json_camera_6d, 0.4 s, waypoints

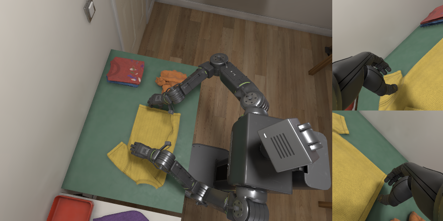R -59 -21 1143, -6 36 93, -98 -20 2, 32, tips 13 17 104, 17 62 105, 3 62 105, -10 62 102, -24 64 92. L -132 189 1022, -28 18 94, 87 46 17, 33, tips 13 -17 104, 18 -62 105, 3 -62 105, -11 -62 102, -23 -64 92. Base. Camera 1155, 7 -36 -93
{"right": {"position": [-0.059, -0.021, 1.143], "rotation": [-0.194, 0.912, -0.363, -0.979, -0.202, 0.016], "gripper": 0.032, "thumb": [0.013, 0.017, 0.104], "index": [0.017, 0.062, 0.105], "middle": [0.003, 0.062, 0.105], "ring": [-0.010, 0.062, 0.102], "little": [-0.024, 0.064, 0.092]}, "left": {"position": [-0.132, 0.189, 1.022], "rotation": [0.407, -0.868, 0.285, 0.868, 0.465, 0.175], "gripper": 0.033, "thumb": [0.013, -0.017, 0.104], "index": [0.018, -0.062, 0.105], "middle": [0.003, -0.062, 0.105], "ring": [-0.011, -0.062, 0.102], "little": [-0.023, -0.064, 0.092]}, "base": [0.000, 0.000, 0.000]}

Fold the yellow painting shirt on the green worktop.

{"right": {"position": [-0.058, -0.021, 1.143], "rotation": [-0.193, 0.911, -0.363, -0.979, -0.202, 0.016], "gripper": 0.033, "thumb": [0.013, 0.017, 0.105], "index": [0.017, 0.062, 0.106], "middle": [0.003, 0.062, 0.105], "ring": [-0.011, 0.062, 0.103], "little": [-0.024, 0.064, 0.092]}, "left": {"position": [-0.188, 0.150, 1.065], "rotation": [0.459, -0.839, 0.291, 0.879, 0.476, -0.016], "gripper": 0.033, "thumb": [0.013, -0.016, 0.104], "index": [0.018, -0.062, 0.105], "middle": [0.003, -0.062, 0.105], "ring": [-0.011, -0.062, 0.102], "little": [-0.023, -0.064, 0.091]}, "base": [0.000, 0.000, 0.000]}
